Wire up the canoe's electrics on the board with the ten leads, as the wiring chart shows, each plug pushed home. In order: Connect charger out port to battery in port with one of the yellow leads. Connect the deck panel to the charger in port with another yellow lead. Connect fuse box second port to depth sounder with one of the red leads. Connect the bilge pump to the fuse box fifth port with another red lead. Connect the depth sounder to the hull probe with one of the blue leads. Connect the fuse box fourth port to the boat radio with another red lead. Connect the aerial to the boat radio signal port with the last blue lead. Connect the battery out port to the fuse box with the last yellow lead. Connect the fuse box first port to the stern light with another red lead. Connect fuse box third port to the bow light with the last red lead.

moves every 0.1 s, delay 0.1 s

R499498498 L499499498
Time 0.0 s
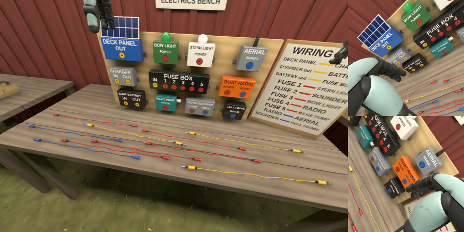C537 R597509317500600500483500598080t513490603i518589604m503590605e626521255 L471497319500600500518500402081t513510603i518411604m503410605e418485259 E489526

R499494497 L499495497e501495497
R499486496501500500500e500487496 L499486496501500500500e503484491
R500478495e501478492 L500477495e505476489
R500475495e500471490 L500475495e506474491
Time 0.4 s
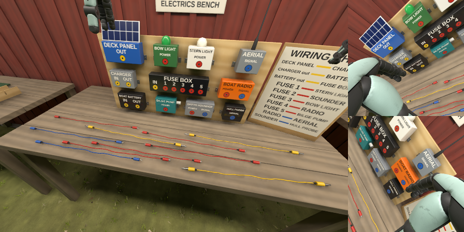C536 R596509318500600501482499598080t513490603i518589604m503590605e626522255 L470497320500600501518501402081t513510603i518411604m503410605e418485258 E489526

R499477497e499470489 L499477498e505476494
R498483501e500473490 L498484502e503480497
R498492504e500483493 L498493504e501489500
R498499503500500500500 L498500503499500500500
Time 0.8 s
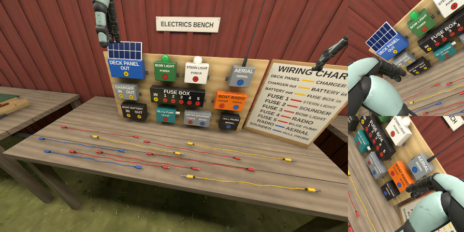C533 R595512325500600501482499598080t513490603i518589604m503590605e624521258 L469499326500600501518501402081t513510603i518411604m503410605e419486261 E489526

hold
hold
R500497497500500500500 L499497497
hold
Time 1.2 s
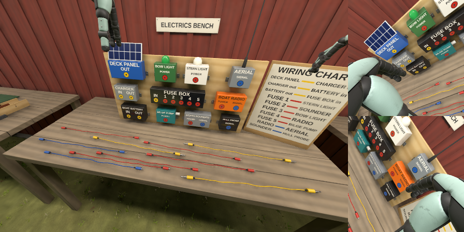C533 R595512326500600500482500598080t513490603i518589604m503590605e624519256 L469500327500600499518499402081t513510603i518411604m503410605e419485261 E489526

Lm500501500
Li498500500m500516499
Li496500500m500537488
Li496500500m501547468
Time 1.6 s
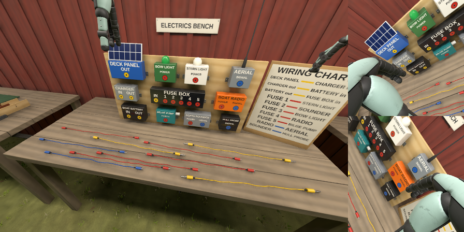C533 R595512326500600500482500598080t513490603i518589604m503590605e624519257 L469500327500600500518500402081t513510603i517411604m503420605e419485261 E489526

Li497500500m502535463
hold
hold
Lm500502494
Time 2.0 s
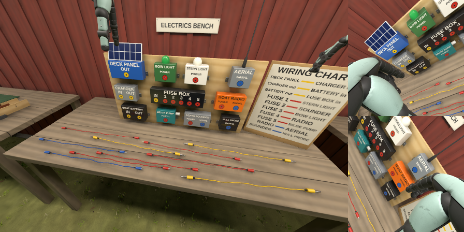C533 R595512325500600500482500598080t513490603i518589604m503590605e624519257 L469500327500600500518500402061t513510603i513411604m505463568e419485261 E489526

Lm500500496
L499500499m500500497
L498504502500501500500
L496511505499503502500
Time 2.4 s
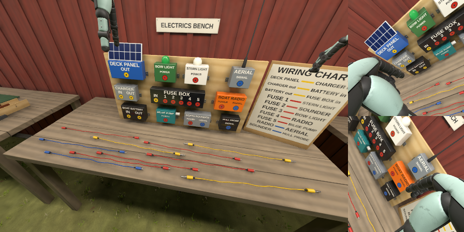C533 R595512325500600500482500598080t513490603i518589604m503590605e624519257 L469501327500600500518500402061t513511603i513411604m505464563e419485261 E489526

L493519509498506503500
L492527514498508504500e489520519
L490535517497509505500e487527523
L488543518497511505500e484532523
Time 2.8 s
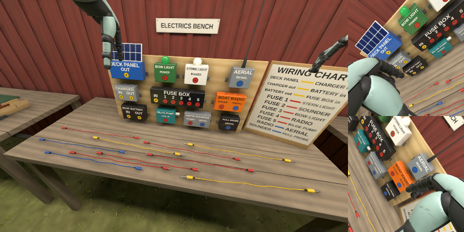C533 R595512326500600500482500598080t513490603i518589604m503590605e624520257 L466511333494600497508497400061t513511603i513411604m505464563e416491266 E489526

L486549518498513505500e481538523
L485553516498515505500e478545522
L483556514499516505500e477550520
L481559512500516505500e475556515
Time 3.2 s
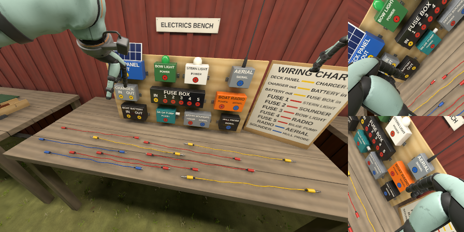C533 R595512325500600500482500598080t513490603i518589604m503590605e624519256 L460534341485599495487494401061t513511603i513411604m505464563e407507276 E489526

Re500500500 L479560509502516504500e475559509
L476560506503515504500e474562502
L474557502505514504500e475564495
L472556498506513505500e476565488
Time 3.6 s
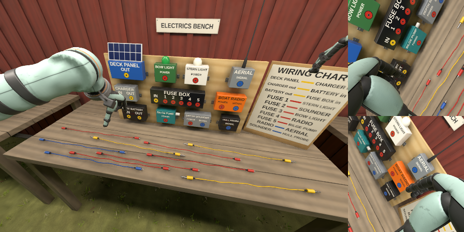C533 R595512326500600500482500598080t513490603i518589604m503590605e625520257 L451561345478597504465496407061t513511603i513411604m505464563e396533279 E489526

L469553494507511506500e477563480
L467548490508509507500e479559473
L465542486509507508500e481554467
L464537483509505509500e484548463
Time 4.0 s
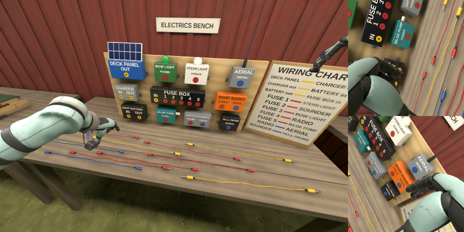C533 R595512325500600500482500598080t513490603i518589604m503590605e625520257 L437583343471594519450502413061t513511603i513411604m505464563e385559271 E489526

L464532481508504510500e487542460
L465527479507503512500e490535460
L468522478507501512500e492529461
L471517478506501512500e494523463
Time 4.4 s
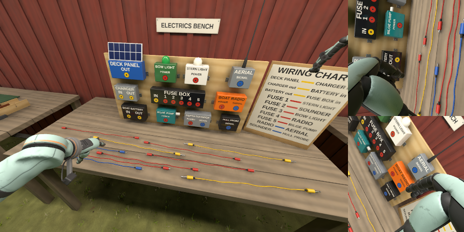C533 R595512325500600500482500598080t513490603i518589604m503590605e625520257 L421596336458585533444505417061t513511603i513411604m505464563e379578253 E489526

L474512479505501512500e496517467
L477509481504500510500e498513472
L482506484503499508500e499510478
L487503488502500507500e499506485
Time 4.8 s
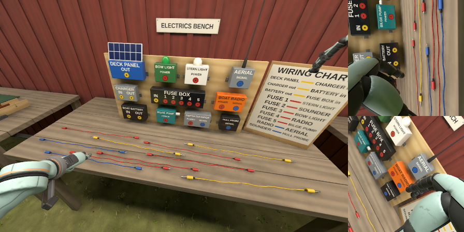C533 R595512326500600500482500598080t513490603i518589604m503590605e625520257 L410601328446574539443502418061t513511603i513411604m505464563e376586238 E489526

L492501493501500504500e500503491
L497500496500500502500
hold
L500499499
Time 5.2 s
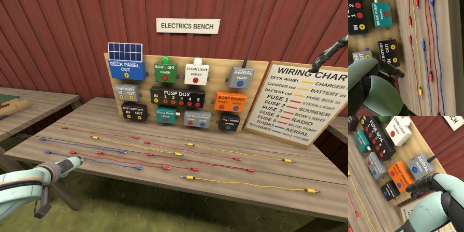C533 R595512326500600500482500598080t513490603i518589604m503590605e625520257 L407602325442571541443500418061t513511603i513411604m505464563e376588233 E489526

hold
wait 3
L500497498
hold
hold
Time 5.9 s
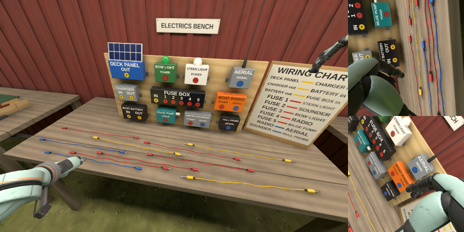C533 R595512326500600500482500598080t513490603i518589604m503590605e625520257 L407602325442571540443500418061t513511603i513411604m505464563e376588233 E489526

hold
Rm500499500
Ri498500500m500484499
Ri496500500m500463488
Ri496500500m501453468
Ri497500500m502465463
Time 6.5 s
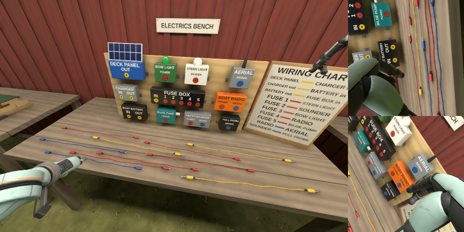C533 R595512326500600500482500598073t513490603i515589604m503562599e625520257 L407601325442571540443500418061t513511603i513411604m505464563e376587233 E489526

hold
hold
Rm500498494
Rm500500495
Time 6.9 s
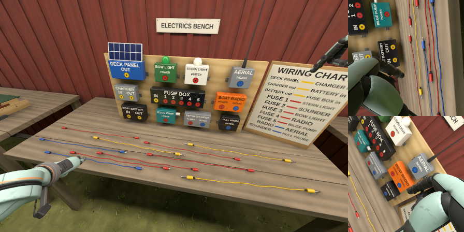C533 R595512326500600500482500598060t513490603i513589604m505537566e625520257 L407601325442571540443500418061t513511603i513411604m505464563e376587233 E489526

R500502500m500500497
R502515507498501500500
R504539519496501499500
R504567530495500499500e509533514
